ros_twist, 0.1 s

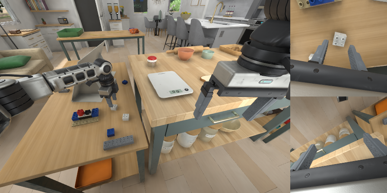R 291 -180 269, 0 0 -100, 0 100 0, 110. L 547 197 59, 0 0 -100, 99 -11 0, 48. Base. Camera 124 2 462, 76 2 -65, 3 -100 0

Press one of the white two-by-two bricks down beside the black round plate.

right_twist: {linear: {x: 0.000, y: 0.000, z: 0.000}, angular: {x: 0.00, y: 0.00, z: 0.00}}
right_gripper: {position: 0.110}
left_twist: {linear: {x: 0.007, y: 0.005, z: -0.098}, angular: {x: 0.00, y: 0.00, z: 0.00}}
left_gripper: {position: 0.048}
cmd_vel: {linear: {x: 0.000, y: 0.000}, angular: {z: 0.00}}
